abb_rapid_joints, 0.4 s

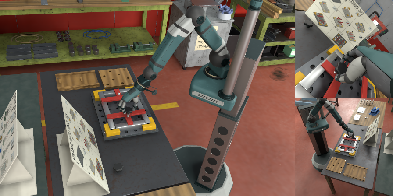R joints -53 33 117 -8 0, 372 438 121, 0 0 -100, 61 79 0, 39, tips 15 19 124, 24 72 125, 6 73 125. Torso joints 696. Base. Camera -226 1548 1196, 32 -72 -61, -87 -48 10
MoveAbsJ [-52.9,33.5,117.4,-7.9,0.4], vmax, fine, tool0;
g_MoveTo 38.8;
Set_thumb [14.6,18.7,124.2];
Set_index [24.2,71.7,125.3];
Set_middle [5.6,73.2,125.2];
Set_torso [695.6];
Set_base [0.0,0.0,0.0];

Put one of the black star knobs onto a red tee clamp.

MoveAbsJ [-52.9,35.2,117.3,-9.7,-0.3], vmax, fine, tool0;
g_MoveTo 23.8;
Set_thumb [16.3,47.6,116.2];
Set_index [22.0,57.5,121.5];
Set_middle [5.4,57.6,120.2];
Set_base [-0.1,0.0,0.0];
